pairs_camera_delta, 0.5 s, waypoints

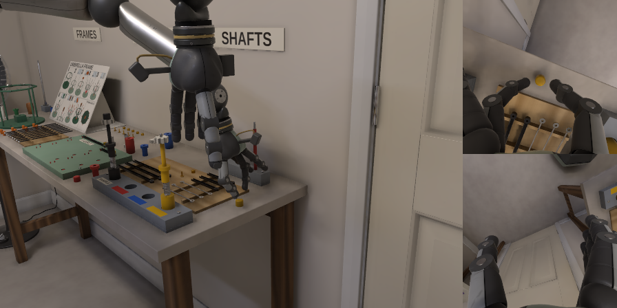R -47 -17 661, 4 95 32, -33 -29 90, 126, tips 0 -75 145, 23 74 147, 0 74 147, -23 74 147. L 20 84 1061, 28 93 22, -52 34 -79, 29, tips 0 24 145, 23 -103 129, 0 -23 147, -23 -103 129. Base. Camera 465, -4 -95 -32

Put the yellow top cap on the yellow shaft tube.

R: rotation rx=+0.0 ry=+0.0 rz=-0.1 | L: position x=-2 y=+31 z=+13 grip=-11 thumb thumb_x=+0 thumb_y=-5 thumb_z=+0 index index_x=+0 index_y=+0 index_z=+0 middle middle_x=+0 middle_y=+6 middle_z=+0 ring ring_x=+0 ring_y=-1 ring_z=+0 | base forward=+0 left=+0 turn_left=+0.0
